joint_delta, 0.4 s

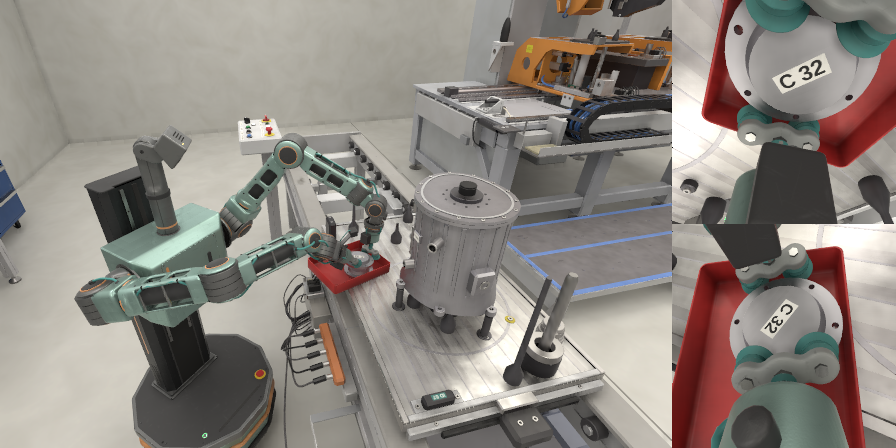R joints 107 -21 85 59 40 -11 108, 513 348 69, 16 73 -67, 97 -23 -2, 40. L joints 148 14 -20 93 -7 -56 -122, 533 428 51, -3 -11 -99, -97 24 1, 40. Torso joints 444. Camera 994 -561 830, -45 73 -51, 86 52 -1

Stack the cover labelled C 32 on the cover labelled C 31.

R473499485510482524494500 L479504503515496534500500
